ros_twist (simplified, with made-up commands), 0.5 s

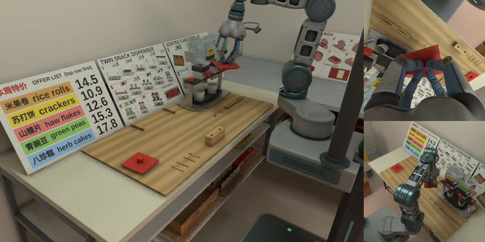R 442 16 279, 11 6 -99, 18 98 8, 15, tips 0 -17 155, 17 0 156, 0 17 156, -17 0 156. Base. Camera -143 1101 607, 53 -71 -45, -80 -61 2

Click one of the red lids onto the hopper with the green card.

twist: {linear: {x: 0.111, y: -0.205, z: 0.164}, angular: {x: 0.01, y: -0.03, z: -0.98}}
gripper: {position: 0.000}
thumb: {thumb_x: 0.000, thumb_y: 0.000, thumb_z: 0.000}
index: {index_x: 0.000, index_y: 0.000, index_z: 0.000}
middle: {middle_x: 0.000, middle_y: 0.000, middle_z: 0.000}
ring: {ring_x: 0.000, ring_y: 0.000, ring_z: 0.000}
cmd_vel: {linear: {x: 0.000, y: 0.000}, angular: {z: 0.000}}
